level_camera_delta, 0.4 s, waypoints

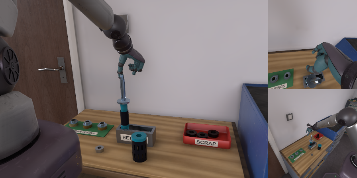R -34 195 841, -24 93 29, 76 -1 65, 35, tips 15 12 124, 15 81 125, 7 44 74, -10 40 66, -22 39 60. Base. Camera 466, -1 30 95, 100 5 0

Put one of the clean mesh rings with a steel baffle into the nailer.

R345535541499509500501t500500500i500500500m500500499r500500500l500500500 B500500500
